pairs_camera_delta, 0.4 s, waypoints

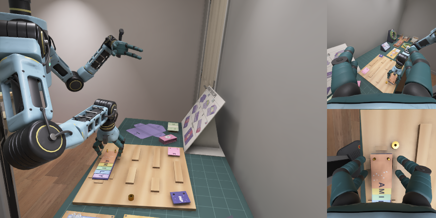R -228 177 863, -7 80 59, 100 6 3, 66, tips 19 -41 131, 19 41 131, -19 41 131, -19 -41 131. L -172 -271 957, 52 43 -74, -83 2 -56, 112, tips 19 66 131, 19 -66 131, -19 -66 131, -19 66 131. Base. Camera 481, 7 -96 -29

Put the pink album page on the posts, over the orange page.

R: position x=+61 y=-27 z=+11 rotation rx=+0.3 ry=+0.7 rz=+0.4 grip=+1 thumb thumb_x=+0 thumb_y=+0 thumb_z=+0 index index_x=+0 index_y=+0 index_z=+0 middle middle_x=+0 middle_y=+0 middle_z=+0 ring ring_x=+0 ring_y=+0 ring_z=+0 | L: position x=+0 y=+0 z=+0 | base forward=+0 left=+0 turn_left=+0.0
